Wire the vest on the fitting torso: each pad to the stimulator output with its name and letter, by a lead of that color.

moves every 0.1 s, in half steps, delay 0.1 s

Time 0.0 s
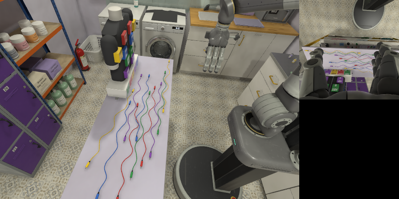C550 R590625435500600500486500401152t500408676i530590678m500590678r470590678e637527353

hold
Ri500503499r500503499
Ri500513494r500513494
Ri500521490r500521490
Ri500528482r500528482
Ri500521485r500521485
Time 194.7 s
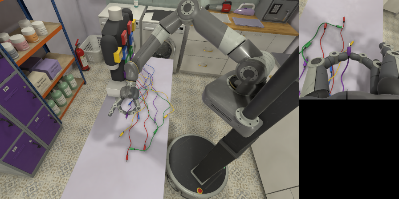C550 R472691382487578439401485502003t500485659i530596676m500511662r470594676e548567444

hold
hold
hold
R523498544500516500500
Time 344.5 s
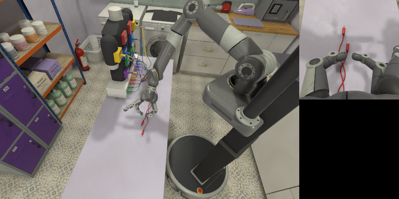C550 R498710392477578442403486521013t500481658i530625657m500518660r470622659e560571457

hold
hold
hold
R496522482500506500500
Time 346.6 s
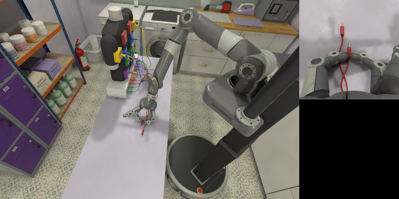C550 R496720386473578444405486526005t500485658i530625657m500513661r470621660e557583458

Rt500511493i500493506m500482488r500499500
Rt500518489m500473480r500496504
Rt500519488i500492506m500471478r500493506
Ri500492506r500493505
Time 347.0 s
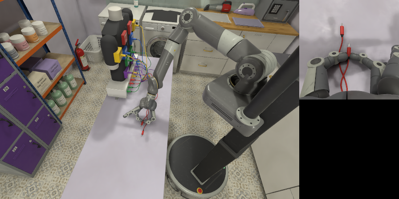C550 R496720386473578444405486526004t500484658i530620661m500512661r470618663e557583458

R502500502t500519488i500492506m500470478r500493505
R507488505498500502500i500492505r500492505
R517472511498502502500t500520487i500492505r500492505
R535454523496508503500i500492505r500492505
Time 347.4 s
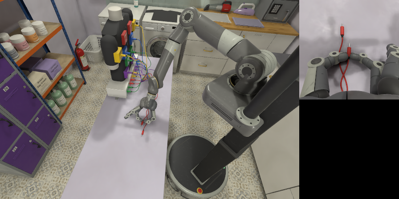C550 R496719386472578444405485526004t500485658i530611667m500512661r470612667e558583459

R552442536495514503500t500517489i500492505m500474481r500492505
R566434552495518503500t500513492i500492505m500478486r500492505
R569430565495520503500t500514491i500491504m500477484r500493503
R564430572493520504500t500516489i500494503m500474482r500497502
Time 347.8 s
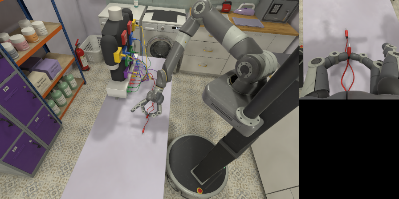C550 R507707394465576445408484536003t500485659i530602673m500512661r470602673e576575469

R559432578490518502500t500518488m500472479r500498501
R552430583490518502500t500520487i500498501m500469477r500497501e613440503
R545430587491520504500r500499500e604438491
R537430588491520504500e592438481
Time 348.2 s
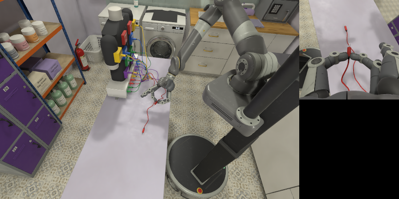C550 R520692411455572447415484550003t500485659i530596676m500512661r470598675e604562473

R529430590490522502500t500519486m500469476r500498500e578440474
R522430594492522500500e563440467
R516428595494522499500e549440461
R508428596494524499500e536442458
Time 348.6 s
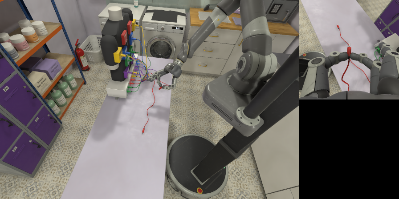C550 R526676431446568452425486564003t500485659i530595676m500512662r470595676e622549468

R500428596496526499500
R491428596498526498500
R485430597500526498500
R479430594501528496500
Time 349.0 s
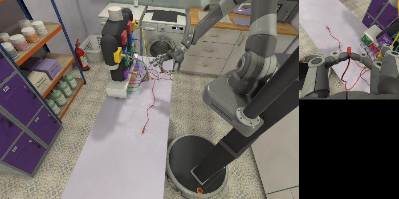C550 R527660452438568461438489578003t500485659i530595676m500512662r470594676e627536458

R472432594503530495500
R466434591505530495500
R459434588505530495500
R450436586505532495500
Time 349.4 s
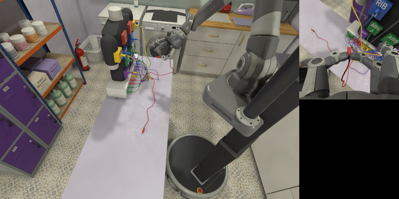C550 R521646473434571476456489589003t500485659i530595676m500512662r470594676e623526448

R446440585507534494500
R439442582509534494500
R433444579509534494500
R426448575509532496500
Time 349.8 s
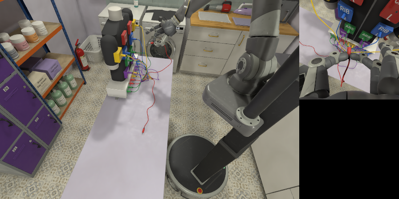C550 R510632492434575496479487597003t500485659i530595676m500512662r470594676e612520441

R422454567509532496500
R422464557507530496500
R422474547508526498500
R437488533508518498500
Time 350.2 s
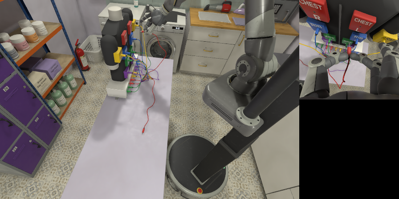C550 R493622508438577514501483598003t500485659i530595676m500512662r470594676e597520437

R457498519506510499500
R479502508
Rt500518487i500499500m500471478r500499501
Rt500515490i500496501m500475483r500497502
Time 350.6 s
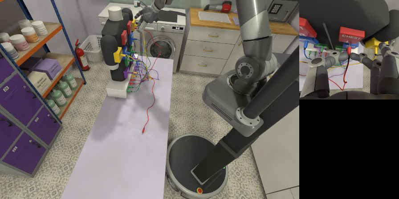C550 R483620513440577522510480597003t500485659i530595676m500512662r470594676e587522436

Rt500511492i500494502m500480487r500494503
Rt500509494i500497501m500483490r500496502
Ri500501500r500499500
Ri500503499r500503499
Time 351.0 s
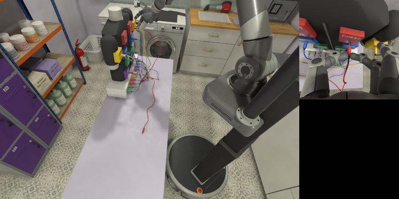C550 R483620513440577523510479597003t500485659i530590678m500512662r470590678e587522436

R502502500
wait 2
Ri500502499r500501499
hold
R496500501500502498500
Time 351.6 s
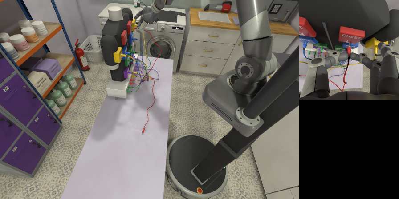C550 R483621513440577523510479597003t500485659i530593677m500512662r470593677e587522436

R490498500499506494500
R487496499499508494500
R489496498499508496500t500510493m500482488
R494498501m500483489
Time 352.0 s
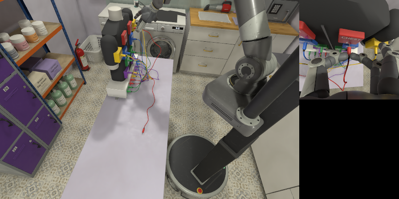C550 R482621513443578524512479597003t500485659i530594676m500512662r470594676e584522433

R495498503t500509494
R495500503
R494500499
R496500499
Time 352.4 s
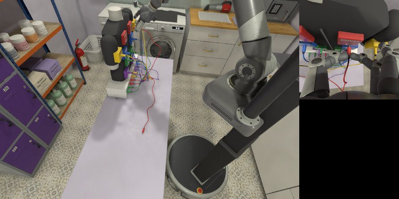C550 R480620513444579525514480597003t500485659i530594676m500512662r470594676e582523433

R496500501
hold
Rt500511493m500482488
Rt500512492m500479486
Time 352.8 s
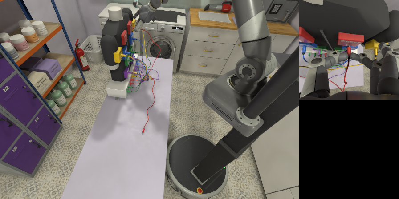C550 R480620513444579525514479597003t500485659i530594676m500512662r470594676e581523433

Rt500514491m500476484
Rt500516489m500474481
Rt500518487m500470477
R498500500500500498500t500519487m500469476
R498502502
R496502503
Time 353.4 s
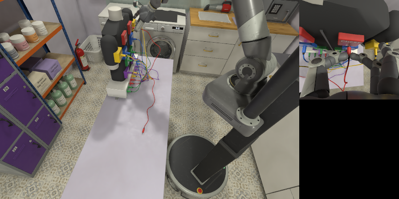C550 R480620513445580525514479597003t500485659i530594676m500512662r470594676e581523433

hold
hold
R494500501
R492500502
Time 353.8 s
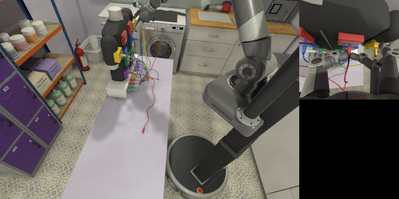C550 R480620513445580525514480597003t500485659i530594676m500512662r470594676e580523433

R490500502
R488502502
R488502502
R491502504
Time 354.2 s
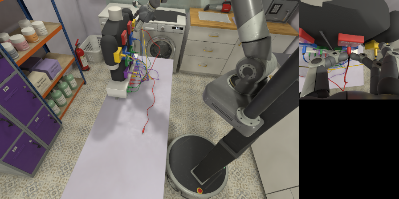C550 R479620513445580525514480597003t500485659i530594676m500512662r470594676e580524433

hold
R492498502
R494500501
R496500501
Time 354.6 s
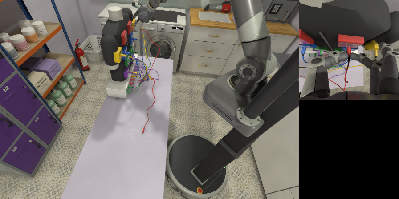C550 R478621514445580525514480597003t500485659i530594676m500512662r470594676e579524433

R498500500
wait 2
Rt500510494m500483490
Rt500500499m500499500
Rt500498500m500501500
Rt500497500m500503500
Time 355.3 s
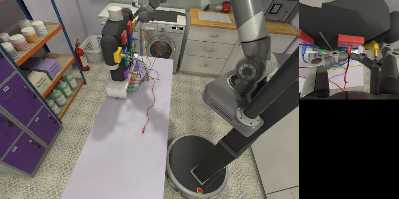C550 R478621514445580525514480597004t500485659i530594676m500512662r470594676e579524433

Rt500496500m500505500
Rt500496500i500509496m500506500r500509496
Ri500519490m500504499r500519489
Ri500520489m500501499r500520489
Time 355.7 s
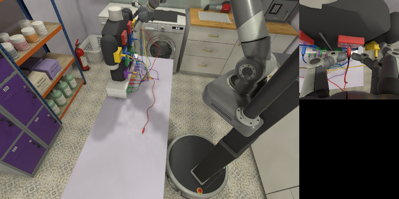C550 R478621514445580525514480597012t500481659i530598675m500517662r470598675e579524433

Ri500518488m500500499r500519488
Ri500513490r500514490
R504502501500500502500i500509492r500509493
R507508503501498504500i500506495r500505496
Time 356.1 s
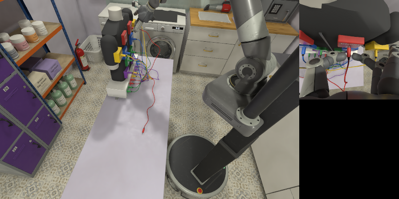C550 R478621514445580525514480597014t500480658i530618662m500517661r470620662e579524433

R509512502501498504500t500500499
R511514504501498504500i500502498
R509512502501498504500r500502498
hold
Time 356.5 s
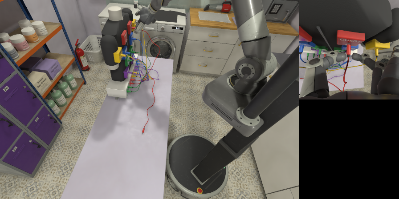C550 R480623514442578525513479597014t500480658i530624657m500517661r470623659e582524435

hold
hold
hold
Rt500504500m500495499r500502498
Rt500505500m500494499
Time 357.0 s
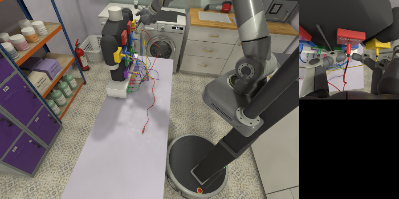C550 R480624514442577525513479597014t500480657i530624657m500517661r470623659e583524436

hold
Rt500504500m500495500
Rt500499500m500495500
Rt500501499i500500501m500496498
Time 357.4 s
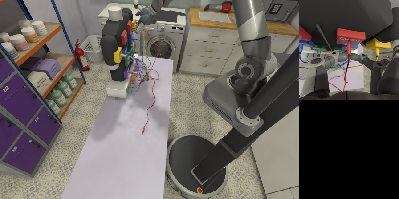C550 R480624514442577525513479597004t500485658i530624657m500512660r470622660e583524436

Rt500508495i500496503m500486491r500499500
Rt500515491i500493506m500478485r500496503
Rt500517490i500493506m500475482r500493506
R498496500i500492506r500494505
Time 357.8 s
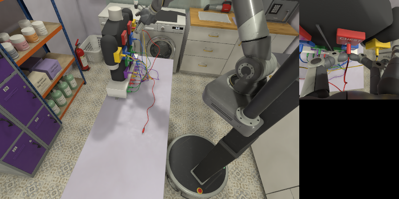C550 R480624514442577525513479597000t500486657i530621660m500509659r470618663e583524436

R496496501t500516490i500492506m500475482r500495503
R489496498t500517490i500492506m500473481r500495503
R481498498i500492505r500497502
R475498499i500492505
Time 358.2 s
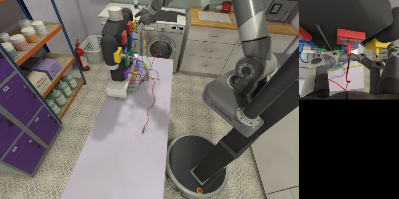C550 R480623514442578525513479597000t500487656i530612666m500509659r470607671e583524436

R471500500i500492505
R469500498i500492505r500503498
R467500497i500492504
hold
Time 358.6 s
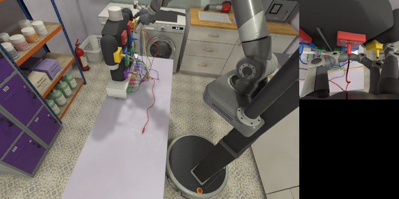C550 R478624514442578525513479597000t500487656i530603672m500509658r470605672e581525436

R475496497i500495502
R487496499i500496502
R502494500
R504494501
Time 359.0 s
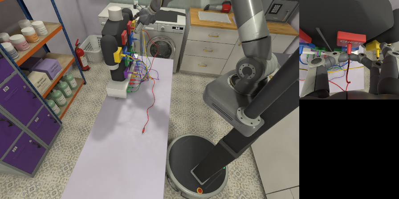C550 R478624514441577525513479597000t500487656i530596675m500509658r470605672e582525436

R502496502
hold
R502496502
Ri500501500r500504497
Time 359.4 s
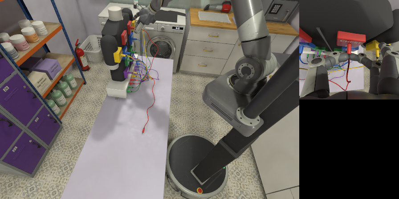C550 R479623514442577525513479597000t500487656i530594677m500509659r470605672e582525436

Rt500512493i500508496m500480487r500505496
Rt500502498i500517491m500496496r500514490
Rt500495501i500528482m500507500
Rt500494501m500509501r500520484
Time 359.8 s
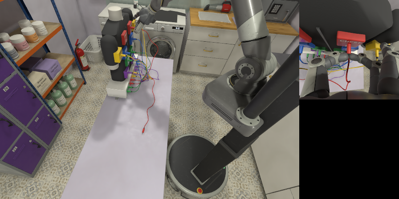C550 R479623514442577525513479597000t500486657i530601673m500509659r470606671e582524436

R500500500t500495501i500512491m500509501r500511490
Rt500496501i500505495m500505501r500505496
Rt500499500m500501500r500505496
R502498498m500499500
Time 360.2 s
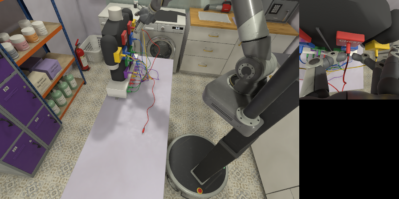C550 R479623515442577525513479597014t500481658i530622660m500518660r470621660e582524436

R513490493498498500500i500503497r500503497
R528480488498494500500i500503497
R550472477500484500500i500503497
R570470463500472498500i500503497r500503497
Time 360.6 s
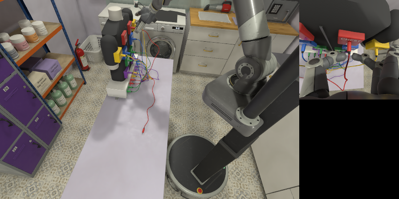C550 R482621513441577523511480597013t500480658i530620662m500517660r470623659e585523435

R584472450498466498500i500503497
R589482439498464498500i500503497
R587496427498462498500i500503497
R584508421496462499500
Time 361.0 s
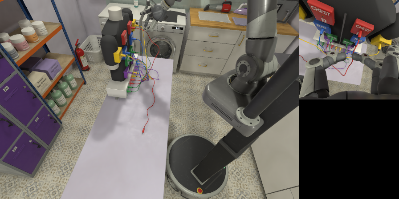C550 R499615503438578510489479597013t500480658i530617664m500517660r470622659e601515432

R577522417496464499500i500505496
R570532416496464499500i500506495
R561540412496464499500
R555548411496466499500i500505496
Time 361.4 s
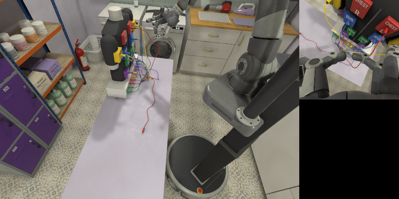C550 R516619484438578492464480591013t500480658i530618663m500517660r470622659e612511426

R549556410497468496500i500505496
R542562409497468496500i500505496
R534566409498470498500i500503497
R527570413498472498500
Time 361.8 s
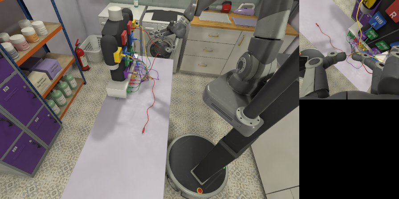C550 R527631464443579477442482580013t500480658i530622659m500517660r470622659e615511425

R521572414498472498500
R515574413498472498500
R509576414498474498500
R503578416498476498500
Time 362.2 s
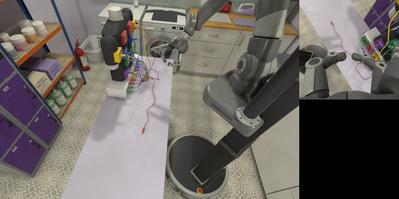C550 R531647445449578464427483566013t500480658i530624657m500517660r470622659e615515433

R497578415500476498500
R491578418500478498500
R485580419500480498500
R479580421500480498500
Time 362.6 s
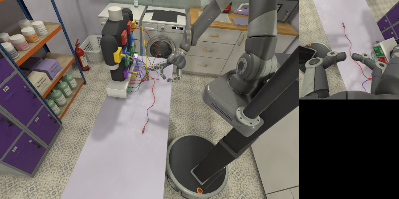C550 R531664426457578455416484552013t500480658i530624657m500517660r470622659e610525447

R474578422500480498500
R468578423502482500500
R462576424502484500500
R456574425500484500500
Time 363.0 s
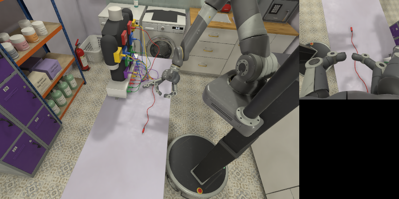C550 R525682408465578448409485538013t500480658i530624657m500517660r470622659e595542460

R447572429500484500500
R441568431502486500500
R433562432502488500500
R430556437500488500500
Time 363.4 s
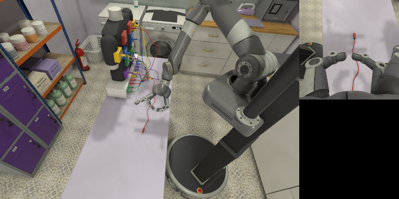C550 R514698392473578444405486527013t500480658i530624657m500517660r470622659e574560462

R434546448500492502500
R445534462500496502500
R469516480
hold
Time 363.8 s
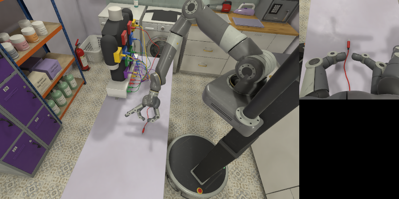C550 R501708381476578442403486520013t500480658i530624657m500517660r470622659e556571454

hold
hold
hold
hold
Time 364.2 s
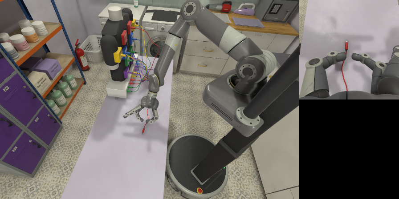C550 R499710379476578442403485520013t500480658i530624657m500517660r470622659e555572454

R496522480
R495542464500502500500
R493544465
R495534477
